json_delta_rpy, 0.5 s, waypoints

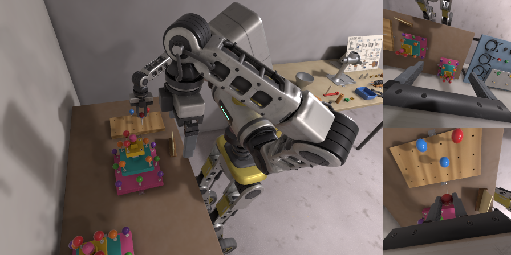R 381 -355 160, 5 5 -100, -100 -3 -5, 26. L 345 209 606, 0 0 -100, 0 100 0, 110. Base. Camera 451 529 962, -27 -65 -71, -95 29 9

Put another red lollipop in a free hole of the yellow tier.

{"right": {"position": {"x": 25.9, "y": 150.3, "z": 123.8}, "rotation": {"roll": -1.9, "pitch": 2.9, "yaw": -33.2}, "grip": 0.21}, "left": {"position": {"x": 0.3, "y": -0.1, "z": 0.1}}}
